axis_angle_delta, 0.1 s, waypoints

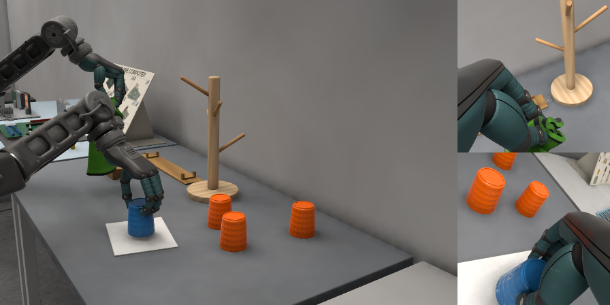R 400 -202 871, 0 0 -100, 51 -86 0, 42, tips 15 18 124, 21 75 126, 3 76 126, -12 69 121. L 460 87 1042, -1 -35 -94, -100 5 0, 2, tips 16 -33 125, 22 -51 126, 4 -49 126, -12 -47 122. Base. Camera 7 -1094 1262, 55 79 -27, 82 -56 2

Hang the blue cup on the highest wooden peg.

right position: 0.1 0.1 1.7; rotation: -0.02 -0.09 1.00 0.5; gripper: 2.8; thumb: 0.2 2.6 -0.6; index: -0.1 -1.6 -0.3; middle: 0.1 -1.1 -0.2; ring: 0.0 0.1 0.0
left position: 0.0 0.0 0.0; rotation: 0.31 0.94 -0.13 0.5; gripper: 0.0; thumb: 0.5 -4.6 -2.5; index: -0.5 2.9 -1.6; middle: 0.1 1.6 -0.9; ring: 0.0 0.0 0.0
base: 0.0 0.0 0.0
